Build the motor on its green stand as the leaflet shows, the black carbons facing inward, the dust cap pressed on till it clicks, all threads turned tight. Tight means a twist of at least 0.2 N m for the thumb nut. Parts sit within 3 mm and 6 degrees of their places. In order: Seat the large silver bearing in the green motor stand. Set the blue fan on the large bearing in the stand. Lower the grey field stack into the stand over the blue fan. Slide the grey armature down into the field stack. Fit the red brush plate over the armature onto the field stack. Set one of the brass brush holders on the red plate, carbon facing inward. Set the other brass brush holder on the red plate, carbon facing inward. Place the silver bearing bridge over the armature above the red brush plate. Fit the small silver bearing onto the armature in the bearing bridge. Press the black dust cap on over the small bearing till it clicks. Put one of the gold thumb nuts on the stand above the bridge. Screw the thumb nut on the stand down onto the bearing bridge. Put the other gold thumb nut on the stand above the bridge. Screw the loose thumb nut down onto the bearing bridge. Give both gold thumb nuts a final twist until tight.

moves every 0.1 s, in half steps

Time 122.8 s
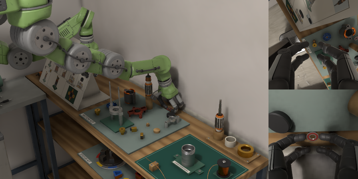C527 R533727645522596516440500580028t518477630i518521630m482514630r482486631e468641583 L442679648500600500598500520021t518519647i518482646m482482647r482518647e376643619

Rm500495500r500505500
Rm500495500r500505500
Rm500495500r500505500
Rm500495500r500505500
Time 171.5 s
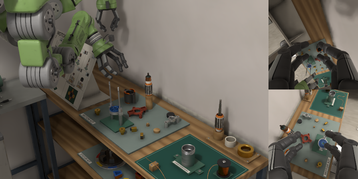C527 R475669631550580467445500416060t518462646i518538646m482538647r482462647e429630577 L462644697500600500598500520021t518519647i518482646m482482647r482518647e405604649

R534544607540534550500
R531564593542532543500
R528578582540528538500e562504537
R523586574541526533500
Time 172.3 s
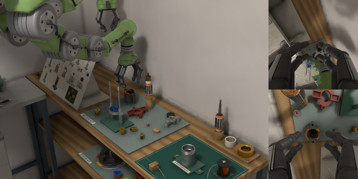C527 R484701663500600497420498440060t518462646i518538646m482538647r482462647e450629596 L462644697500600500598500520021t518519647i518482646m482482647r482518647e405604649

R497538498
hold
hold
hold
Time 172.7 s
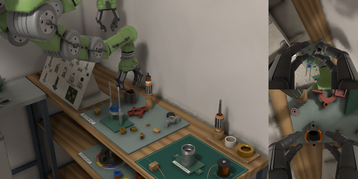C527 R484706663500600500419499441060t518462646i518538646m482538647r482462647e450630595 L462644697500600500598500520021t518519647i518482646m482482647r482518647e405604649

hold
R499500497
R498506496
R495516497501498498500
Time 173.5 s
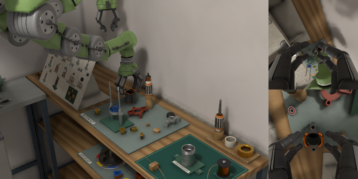C527 R484713664500600500420500440060t518462646i518538646m482538647r482462647e451629597 L462644697500600500598500520021t518519647i518482646m482482647r482518647e405604649

R499516497
R498506496
hold
hold
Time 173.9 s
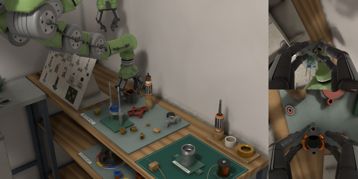C527 R484715664500600500420500440060t518462646i518538646m482538647r482462647e451628598 L462644697500600500598500520021t518519647i518482646m482482647r482518647e405604649

Rt500505500i500495500m500495500r500505500
hold
Rt500505500m500495500r500505500
Rt500505500i500495500m500495500r500505500
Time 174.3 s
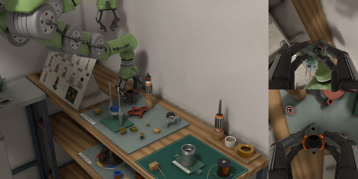C527 R484715664500600500420500440051t518467647i518534646m482534647r482466647e451628598 L462644697500600500598500520021t518519647i518482646m482482647r482518647e405604649

Rt500505500i500495500m500495500r500505500
Rt500505500m500495500r500505500
Rt500505500i500500501m500495500r500505500
Rt500499500i500501500m500495500r500505500
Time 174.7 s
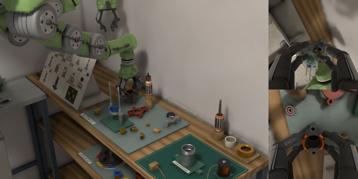C527 R484715664500600500420500440044t518471647i518531647m482529647r482472647e451628598 L462644697500600500598500520021t518519647i518482646m482482647r482518647e405604649

Rt500499500m500499500r500505500
Rt500506498i500493498m500493498r500507498
Rt500518495i500476493m500477492r500522492
Rt500527490i500463486m500463484r500536484
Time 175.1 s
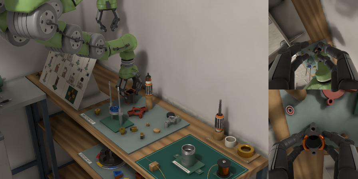C527 R484715664500600500420500440040t519473646i518529646m482527646r482475646e451628598 L462644697500600500598500520021t518519647i518482646m482482647r482518647e405604649

Rt500529488i500460482m500459480r500539480
Ri500461483m500460481
Rr500538481
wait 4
R496492491
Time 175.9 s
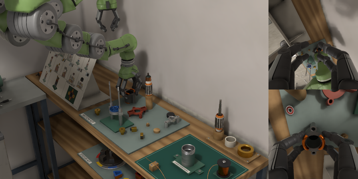C527 R484715664500600500420500440038t519474646i518528646m482526646r482476646e451628598 L462644697500600500598500520021t518519647i518482646m482482647r482518647e405604649

hold
hold
hold
hold
R499474497
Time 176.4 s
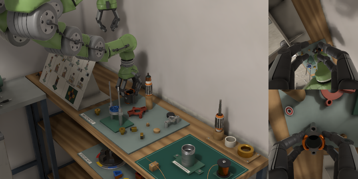C527 R484715663500600500420500440038t519474646i518528646m482526646r482476646e451629596 L462644697500600500598500520021t518519647i518482646m482482647r482518647e405604649

R498450496
R499422495
R499400495
R500384496
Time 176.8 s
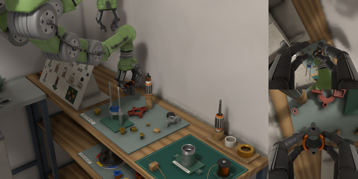C527 R484702663501600500420501440038t520474646i518528646m482526646r482476646e449632593 L462644697500600500598500520021t518519647i518482646m482482647r482518647e405604649

R499380495
R493384480
R489392461
R479414429499498502500
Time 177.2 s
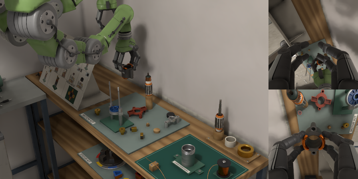C527 R483679660501600501420501440038t520474646i518528646m482526646r482476646e448630590 L462644697500600500598500520021t518519647i518482646m482482647r482518647e405604649

R475436406
R470450394
R469456391
R469460391
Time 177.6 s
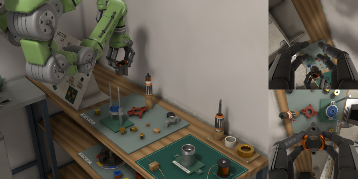C527 R477668640500600502420501439038t520474646i518528646m482526646r482476646e442632575 L462644697500600500598500520021t518519647i518482646m482482647r482518647e405604649

R469462391
R471468397i501461483m501461482r501538482
R475480406i501461483m501461482r501538482
R482506436i501461483m501461482r501538482e472488446
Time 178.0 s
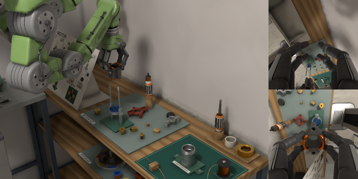C527 R471662619500600502420501439038t520474646i518528646m482526646r482476646e434628556 L462644697500600500598500520021t518519647i518482646m482482647r482518647e405604649

R492528467i501461483m501461482r501538482
R497526489i501461483m501461482r501538482
Rt498527489i501461483m501461482r501538482
Ri501461483m501461482r501538482
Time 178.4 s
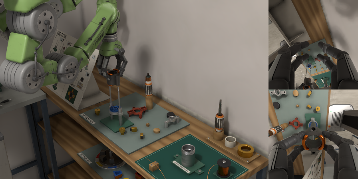C527 R470666615500600501420500439038t519474646i518528646m482526646r482476646e432630553 L462644697500600500598500520021t518519647i518482646m482482647r482518647e405604649

Ri502461483m502461482r502538482
Ri502461483m502461482r502538482
Ri502461483m502461482r502538482
Ri502461483m502461482r502537482
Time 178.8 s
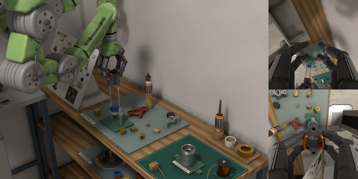C527 R470666615500600500420500439038t519474646i518528646m482526646r482476646e432630553 L462644697500600500598500520021t518519647i518482646m482482647r482518647e405604649

Ri502461483m502461482r502537482
R500498500i502461483m502461482r502537482
R499500502i502461483m502461482r502537482
Ri502461483m502461482r502537482
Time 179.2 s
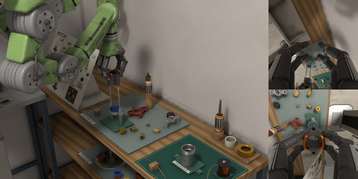C527 R470667615500600500420500439038t519474646i518528646m482526646r482476646e432630553 L462644697500600500598500520021t518519647i518482646m482482647r482518647e405604649

Ri502461482m502461482r502537482
Ri502461482m502461482r502537482
R499496497i502461482m502461482r502537482
R498498499i502461482m502461481r502537482
R499502502i502461482m502461481r502537482
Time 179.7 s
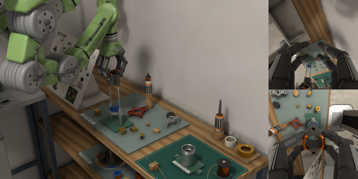C527 R470667615500600500420500439038t519474646i518528646m482526646r482476646e432630553 L462644697500600500598500520021t518519647i518482646m482482647r482518647e405604649

R498508503i502461482m502461482r502537482
R499510502i502461482m502461482r502537482
R498512499i502461482m502461482r502537482
R498514496i502461482m502461481r502537482
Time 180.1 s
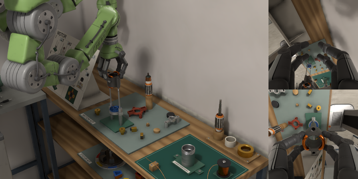C527 R470670616500600500421500439038t519474646i518528646m482526646r482476646e432632553 L462644697500600500598500520021t518519647i518482646m482482647r482518647e405604649

R498522496i502461482m502461481r502537482
R498540499i502461482m502461481r502537482e496520495
R498558499i502461482m502461481r502537482
R498568499i502461482m502461481r502537482
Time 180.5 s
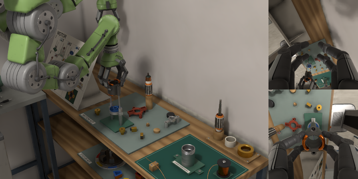C527 R470681616500600500421500439038t519474646i518528646m482526646r482476646e431637552 L462644697500600500598500520021t518519647i518482646m482482647r482518647e405604649

R498568499i502461482m502461481r502537482
R499560497i502461482m502461481r502537482
R499550497i502461482m502461481r502537482
R499534497i502461482m502461481r502537482
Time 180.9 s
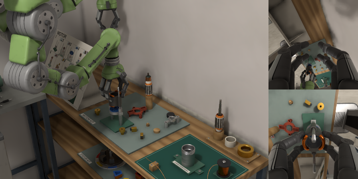C527 R470693616500600500421500439038t519474646i518528646m482526646r482476646e431644551 L462644697500600500598500520021t518519647i518482646m482482647r482518647e405604649

R499520497i502461482m502461481r502537482
R498506499i502461482m502461481r502537482
Ri502461482m502461481r502537482
Ri502461482m502461481r502537482
Ri502461482m502461481r502537482
R499500497t499521492i502469488m502470488r502529488 L500500496500498500500t500502500i500497500m500497500r500503500
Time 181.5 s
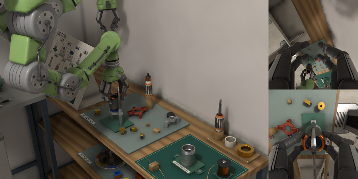C527 R470695616500600500420500439038t519474646i518528646m482526646r482476646e430646551 L462644697500600500598500521021t518519647i518482646m482482647r482518647e405604649

Rt500507498i501489497m501489497r501511497 L511506486500490500500t500506500i500493500m500493500r500507500
Rt500499500i500500501m500500501r500499500 L524514472500482500500i500494500
Rt500499500i500501500m500501500r500499500 L541524455500468500500
R499498497t500499500i500501500m500501500r500499500 L554534441500458500500e528528477
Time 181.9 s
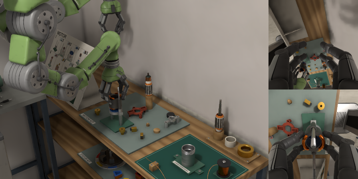C527 R470695616500600500420500439043t519471646i518531646m482528647r482473646e430646551 L468648690500600500593500537033t518524647i518476647m482475647r482525647e408607648

R499482497t500498500i500502500m500502500r500499500 L565542429501450498500
R501458494t500495500i500505500m500506500r500493500 L569544423501446498500
R513434482t499491500i500509500m500509500r500489500 L570544421500442500500
R527422467t499494500i500507500m500509499 L569544423500442500500
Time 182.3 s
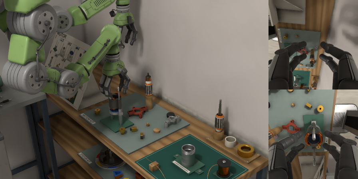C527 R472685614500600501420500439055t519465646i518536646m482535647r482466646e431642551 L483657675499600500572501570033t518525647i518475647m482475647r482525647e416614642

R548428447i500502500m500504499r500495500 L571544424499444497500
R563444428m500501500 L571546424499444497500
R573458420 L571544424501442498500
R575462417 L571544424501442498500
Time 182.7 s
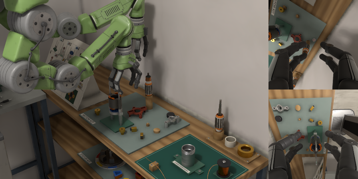C527 R486674599500600501420500439058t518464646i518537646m482538646r482463646e433635547 L498667659499600500538500593033t518525647i518475647m482475647r482525647e426620636

R573466420m500499500 L566542428499446497500
R565468427 L558538437499452497500
R550474444 L545528452499462497500
R533480459 L532518466499472497500
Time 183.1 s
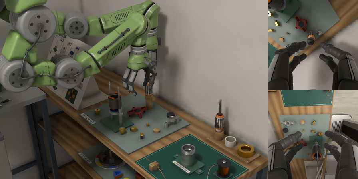C527 R499668586499600501421500439057t518464646i518537646m482537646r482463646e437629545 L510675647499600500507500600033t518525647i518475647m482475647r482525647e434617630

R515490479e514508504 L515508483e512484495
L500502496501494498500
hold
hold
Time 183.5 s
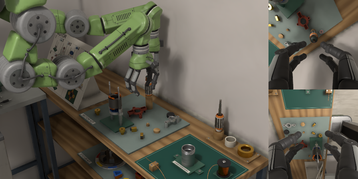C527 R500668584500600501421500439057t518464646i518537646m482537646r482463646e438630545 L511676646500600500503500600033t518525647i518475647m482475647r482525647e436615629

hold
hold
R497498501
L495496501
hold
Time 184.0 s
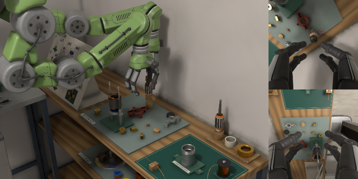C527 R500668584500600500420500439057t518464646i518537646m482537646r482463646e438630545 L511676646500600500503500600033t518525647i518475647m482475647r482525647e436616629

hold
hold
R496498500 L496512502499502497500
L496528502
L495538501
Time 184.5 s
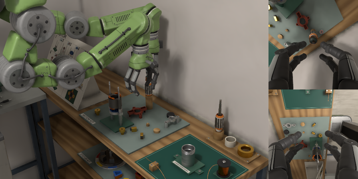C527 R500668584500600500420500439057t518464646i518537646m482537646r482463646e438630545 L511679646500600500504500600033t518525647i518475647m482475647r482525647e435617629

L497536501
L497534501
L496526500
L496514500
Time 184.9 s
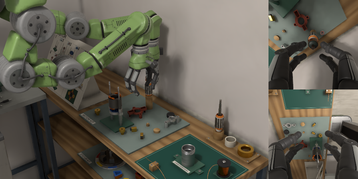C527 R500668584500600500420500439057t518464646i518537646m482537646r482463646e438630545 L511686646500600500504500600033t518525647i518475647m482475647r482525647e435618629

hold
hold
Lt500496500i500503500m500503500r500497500
Lt500494500i500505500m500506500r500495500
Lr500495500
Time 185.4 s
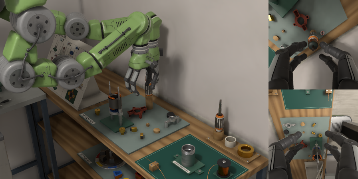C527 R500668584500600500420500439057t518464646i518537646m482537646r482463646e438630545 L511687646501600500503500600028t518521647i518477647m482477647r482523647e435618629

Lt500494500i500505500m500506500r500495500
Lt500494500i500505500m500506500r500495500
Lt500499500i500501500m500506500r500495500
Lm500506500r500495500
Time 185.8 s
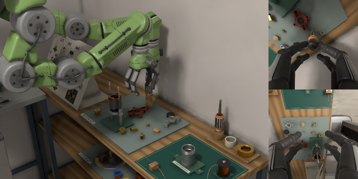C527 R500668584500600500420500439057t518464646i518537646m482537646r482463646e438630545 L511687646501600500504500600022t518518648i518480647m482484647r482517647e435618629

Lm500506500r500495500
Lm500506500r500495500
Lm500506500r500495500
Lm500506500r500495500
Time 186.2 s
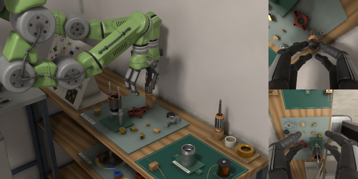C527 R500668584500600500420500439057t518464646i518537646m482537646r482463646e438630545 L511687646501600500504500600023t518519647i518480647m482491647r482512647e435618629

Lm500505500r500495500
Lr500494500
Lt500495498i500506498m500506497r500495498
Lt500486494i500519493m500518490r500484491
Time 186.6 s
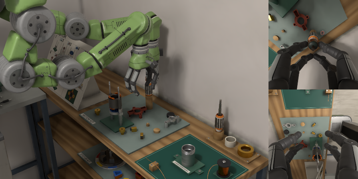C527 R500668584500600500420500439057t518464646i518537646m482537646r482463646e438630545 L511687646501600500504500600022t518518647i518480647m482494647r482507647e435618629

Lt500478490i500529486m500528482r500474483
Lt500476489i500532484m500530480r500471481
Lt500477489
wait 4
L496494500
hold
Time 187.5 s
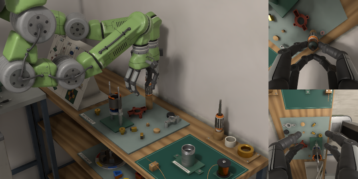C527 R500668584500600500420500439057t518464646i518537646m482537646r482463646e438630545 L511687646501600500504500600018t518516646i518482646m482496646r482506645e435618629

hold
L496472500
L496448500
L496420500
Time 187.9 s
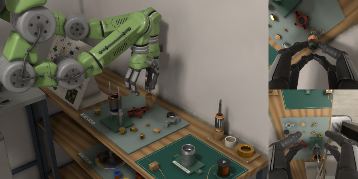C527 R500668584500600500420500439057t518464646i518537646m482537646r482463646e438630545 L511681646501600500504500600018t518516646i518482646m482496646r482506645e435618629

L492402498
L486390492
L475394483
L456410469499498502500
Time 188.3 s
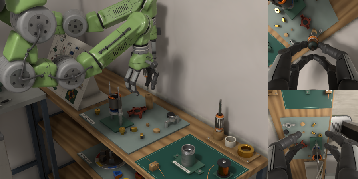C527 R500668584500600500420500439057t518464646i518537646m482537646r482463646e438630545 L508660644502600500503500600018t518516646i518482646m482496646r482506645e434615628

L439424454
L429436444501498503500
L424444441501496503500
L419460436
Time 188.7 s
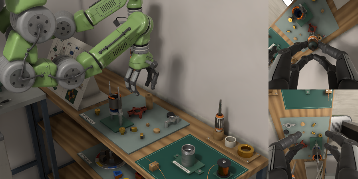C527 R500668584500600500420500439057t518464646i518537646m482537646r482463646e438630545 L494647633502600501501499600018t518516646i518482646m482496646r482506645e424614623

Re503502502 L418480435498496503500e424474467
L418500435498496503500
L420512439498496503500
L432520450
